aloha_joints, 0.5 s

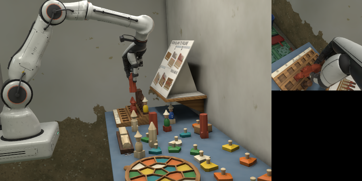R joints -15 24 82 9 96 -132, 563 273 227, 1 0 -100, -33 94 0, 13, tips 21 42 176, 22 89 178, 10 64 89, -14 61 80, -31 59 72. Torso joints 461. Base. Camera 398 -1310 433, 11 98 -17, 99 -12 -8
[-0.264, 0.414, 1.423, 0.153, 1.672, -2.304, 0.09, 0.021, 0.042, 0.176, 0.022, 0.089, 0.178, 0.010, 0.064, 0.089, -0.014, 0.061, 0.080, -0.031, 0.059, 0.072, 0.461, 0.000, 0.000, 0.000]

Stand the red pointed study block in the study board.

[-0.416, 0.670, 1.124, 0.023, 1.885, -2.530, 0.00, 0.023, 0.060, 0.171, 0.025, 0.071, 0.172, 0.009, 0.063, 0.090, -0.015, 0.062, 0.079, -0.030, 0.059, 0.072, 0.461, 0.000, 0.000, 0.000]
